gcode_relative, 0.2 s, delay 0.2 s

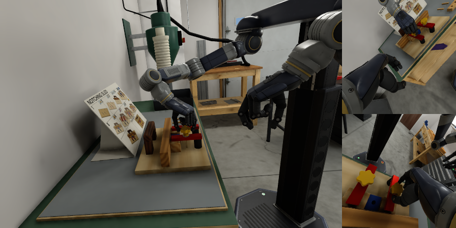R 521 -58 118, 0 1 -100, -84 54 1, 26, tips 15 18 124, 15 75 125, 6 44 74, -10 40 66, -22 39 60. L 424 220 215, 0 0 -100, -77 64 0, 38, tips 15 -20 124, 24 -73 125, 7 -73 125, -10 -40 66, -21 -39 60. Base. Camera 775 545 417, -30 -90 -33, -93 35 -11

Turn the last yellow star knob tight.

T1 G91 G1 X0.4 Y-0.9 Z-0.1 A0.2 B-0.3 C-19.2 S18.7
T1 M100 (thumb) 0.6 -0.3 0.1
T2 G91 G1 X-0.1 Y-0.5 Z0.1 A0.0 B0.0 C0.0 S38.7
